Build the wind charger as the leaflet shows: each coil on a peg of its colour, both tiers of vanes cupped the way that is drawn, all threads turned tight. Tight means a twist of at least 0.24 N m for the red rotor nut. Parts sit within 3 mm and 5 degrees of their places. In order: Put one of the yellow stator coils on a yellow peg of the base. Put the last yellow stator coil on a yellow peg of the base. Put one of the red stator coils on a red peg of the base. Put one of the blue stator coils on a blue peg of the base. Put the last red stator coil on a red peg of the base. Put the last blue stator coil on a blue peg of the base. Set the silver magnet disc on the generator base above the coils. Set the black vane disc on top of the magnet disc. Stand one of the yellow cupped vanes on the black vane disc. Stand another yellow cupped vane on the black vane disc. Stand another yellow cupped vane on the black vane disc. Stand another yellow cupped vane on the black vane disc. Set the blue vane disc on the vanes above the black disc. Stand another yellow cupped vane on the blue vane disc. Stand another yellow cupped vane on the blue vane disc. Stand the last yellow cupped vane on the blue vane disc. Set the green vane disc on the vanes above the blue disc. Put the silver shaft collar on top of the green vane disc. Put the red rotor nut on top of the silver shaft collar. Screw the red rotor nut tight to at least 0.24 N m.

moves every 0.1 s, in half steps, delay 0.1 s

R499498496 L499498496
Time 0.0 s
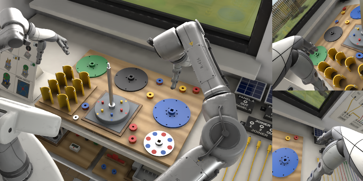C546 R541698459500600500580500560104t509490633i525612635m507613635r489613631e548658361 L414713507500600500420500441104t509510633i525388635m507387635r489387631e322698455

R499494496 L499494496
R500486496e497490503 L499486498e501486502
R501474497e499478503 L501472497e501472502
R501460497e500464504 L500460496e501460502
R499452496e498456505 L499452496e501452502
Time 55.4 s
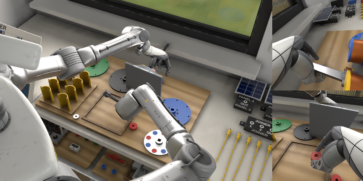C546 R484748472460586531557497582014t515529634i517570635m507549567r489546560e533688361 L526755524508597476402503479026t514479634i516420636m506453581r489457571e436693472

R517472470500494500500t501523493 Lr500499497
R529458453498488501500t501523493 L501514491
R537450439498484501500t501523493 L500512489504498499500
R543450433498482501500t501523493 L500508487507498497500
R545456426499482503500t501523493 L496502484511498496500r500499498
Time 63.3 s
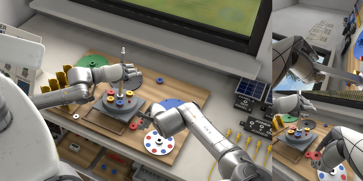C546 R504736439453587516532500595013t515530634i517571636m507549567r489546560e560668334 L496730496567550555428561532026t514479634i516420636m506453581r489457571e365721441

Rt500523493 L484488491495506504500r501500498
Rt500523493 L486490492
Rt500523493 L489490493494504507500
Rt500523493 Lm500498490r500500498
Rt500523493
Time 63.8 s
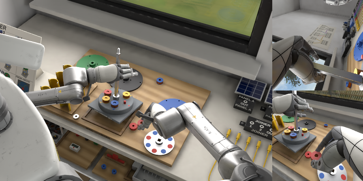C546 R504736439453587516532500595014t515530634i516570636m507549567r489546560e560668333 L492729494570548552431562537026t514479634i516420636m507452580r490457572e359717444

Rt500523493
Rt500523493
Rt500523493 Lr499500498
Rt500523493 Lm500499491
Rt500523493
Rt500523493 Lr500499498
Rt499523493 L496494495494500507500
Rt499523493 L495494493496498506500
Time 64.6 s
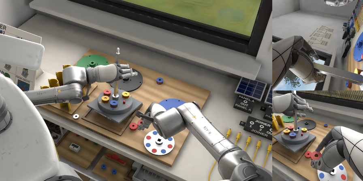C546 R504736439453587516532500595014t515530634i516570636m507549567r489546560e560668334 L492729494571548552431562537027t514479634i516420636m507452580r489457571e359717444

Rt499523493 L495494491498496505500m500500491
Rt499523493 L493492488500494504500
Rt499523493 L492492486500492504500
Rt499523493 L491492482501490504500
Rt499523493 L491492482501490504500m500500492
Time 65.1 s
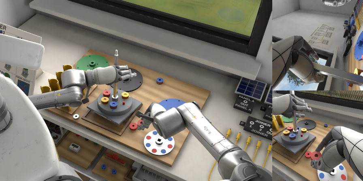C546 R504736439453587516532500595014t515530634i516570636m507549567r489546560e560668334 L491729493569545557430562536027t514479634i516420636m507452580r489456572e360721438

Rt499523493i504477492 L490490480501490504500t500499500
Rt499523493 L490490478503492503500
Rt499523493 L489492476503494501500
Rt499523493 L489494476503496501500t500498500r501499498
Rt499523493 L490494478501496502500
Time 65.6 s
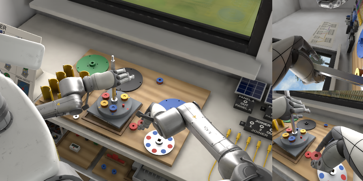C546 R504736439453587516532500595014t515530634i516570636m507549567r489546560e560668334 L489728490566538565430561536027t514480634i516420636m506453580r489457572e361727425

Rt499523493 L490494480499496503500m501499493
Rt499523493 L493494481499498503500r500499497
Rt499523493 L494496483497498503500t500497501
Rt499523493
Rt499523493 L496496491495498504500t500497500
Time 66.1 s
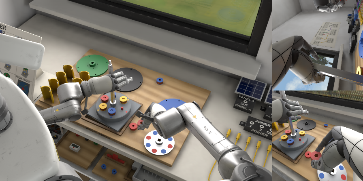C546 R504736439453587516532500595014t515530634i516570636m507549567r489546560e560668334 L487728486566532568430561538027t514480634i516420636m507453579r490456572e361728419

Rt498523493 L497496493t501496500m500499494r499500497
Rt498523493
Rt498523493 Lt501496500
Rt498523493 Lm500500495r500500496
Rt498523493
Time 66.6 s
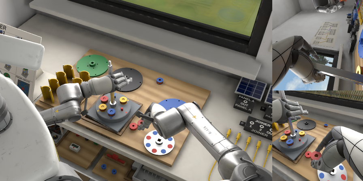C546 R504736439453587516532500595014t515529634i516570636m507549567r489546560e560668334 L487728486565533569430560538026t514479635i516420636m507453579r489456572e361729418

Rt498523493
Rt498523493 Lt500497499
Rt498523493 Lm500500496
Rt498523493
Rt498523493
Rt498523493 Lt500499500
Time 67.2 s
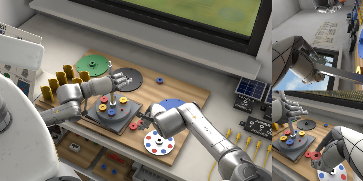C546 R504736439453587516532500595014t515529634i516570635m507549567r489546560e560668334 L487728485565533569430560537024t514477634i516420636m507453579r489457571e361729418

Rt498523493 Lm499500497
Rt498523493 Lt500500501
Rt498523493
Rt498523493 L501496502494500502500t500501500m500500498
Rt498523493 L506496504494498502500t500499500r500499497
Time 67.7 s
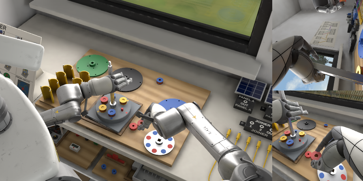C546 R504736439453587516532500595014t515529634i516570635m507549567r489546560e560668334 L487728485564533569429560537026t514478634i516420636m506453579r489457571e361729417

Rt498523493 L508496505494496502500
Rt498523493 L511496507494494502500
Rt497523493 L512496508494492502500m500500499
Rt497523493 L512496508
Rt497523493 L507496506496496501500r501500498
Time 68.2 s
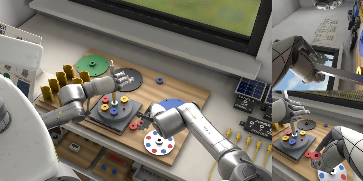C546 R504736439453587516532500595014t515529634i516570635m507549567r489546560e560668334 L489728487561533572428560534027t514479634i516420636m506453579r489456571e366732414

Rt497523493 L501496502497498499500m501500499
Rt497523493 L493496498497500497500m501500500
Rt497523493 L490496497496500495500
Rt497523493 L490496497496500495500
Rt497523493 L491496499496502495500t500498499r500499497
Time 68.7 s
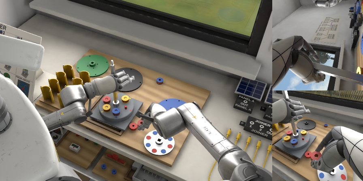C546 R504736439453587516532500595014t515529634i516570635m507549567r489546560e560668334 L489728487560531573429562533027t514479634i516420636m507453580r490457572e368733412

Rt497523493 L493498498497502497500
Rt497523493 Lr499499497
Rt497523493 Lm499501500
Rt497523493
Rt497523493
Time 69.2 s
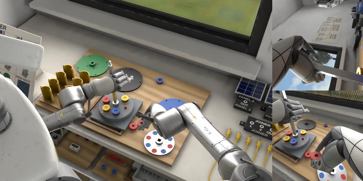C546 R504736439453587516532500595014t515529634i516570635m507549567r489546560e560668334 L488728487561529573430563533025t514477633i516420636m507453580r489456571e367733411

Rt497523493 L496498501t500500501
Rt497523493
Rt497523493 Lt500500501
Rt497523493
Rt497523493 Lt500499500
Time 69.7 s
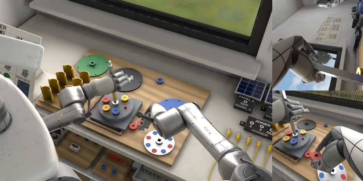C546 R504736439453587516532500595014t515529634i516570635m507549567r489546560e560668334 L488728487561529574430563533026t514479634i516420636m506453580r489456571e367733411

Rt496523493 Lm500499500r501500498
Rt496523493
Rt496523493
Rt496523493
Rt496523493
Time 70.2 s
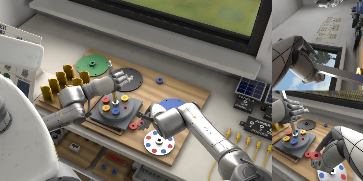C546 R504736439453587516532500595014t515529634i516570635m507549567r489546560e560668334 L488728487561529574430563533027t514479634i516420636m506453580r490457572e367733411

Rt496523493 Lm501500501
Rt496523493 Lt500498500
Rt496523493 L495500498496502500500
Rt496523493 L492500495r500500498
Rt496523493 L489500493496504500500m499500499
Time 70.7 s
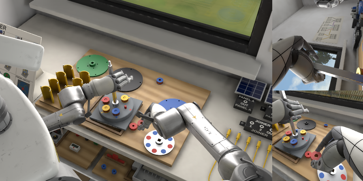C546 R504736439453587516532500595014t515529634i516570635m507549567r489546560e560668334 L487728487561529573430563533026t514479634i516420636m507453581r490456572e367733411

Rt496523493 L488502492496506500500
Rt496523493 L488502490
Rt496523493 L486502490496504500500r500500497
Rt496523493 L485502493t500500499
Rt496523493 L484502497
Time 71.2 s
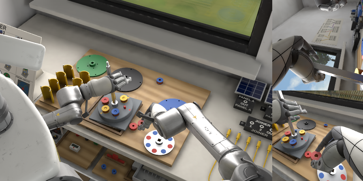C546 R504736439453586516532500595014t515529634i516570635m507549567r489546560e560668334 L486728486563531571431564534025t514478634i516420636m506452582r489456572e363731412

Rt496523493 L485502501t500501500m500501498r500500496
Rt496523493 L485502501497502499500
Rt496523493 L485504501
Rt496523493 L487506500m500501497
Rt495523493 L493508498498500501500
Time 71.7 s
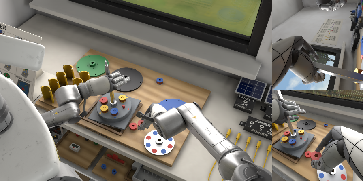C546 R504736439453586516532500595014t515529634i516570635m507549567r489546560e560668334 L484728487564531571431564534026t514478634i516420636m506452582r489456572e361730414

Rt495523493 L497508497
Rt495523493 L499510496498502501500
Rt495523492 L499512498498502501500m501501496r500501496
Rt495523492 L501514497
Rt495523493 L505516496498500501500
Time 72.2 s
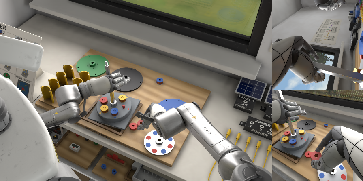C546 R503736439453587516532500595014t515529634i516570635m507549567r489546560e560668334 L485729487563532571429562534026t514478634i516420636m507452582r489456571e362730415

Rt495523493 L507518495
Rt495523493 L505516496498500501500m500501496
Rt495523493 Lm500501496r501501498
Rt495523493
Rt495523493
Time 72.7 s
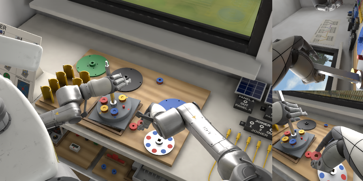C546 R503736439453587516532500595014t515529634i516570635m507549567r489546560e560668334 L486730486563533570429562535026t514479634i516420636m507453581r489456570e362730415

Rt495523493 L501510497500498500500r501501499
Rt495523493
Rt495523493 Lr501501499
Rt495523493
Rt495523493 Lr501500499
Rt495523493
Rt495523493
Rt495523493 L500506500
